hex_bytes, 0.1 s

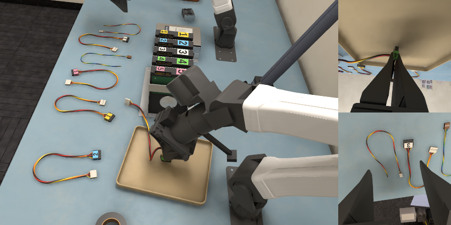R -87 502 887, 4 100 -3, -3 -3 -100, 75. L 53 588 379, -55 82 14, -28 -3 -96, 6. Camera 620, 7 75 66, 100 -9 0

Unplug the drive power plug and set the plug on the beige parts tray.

8008008008008008000008008008008037F97FFFFF
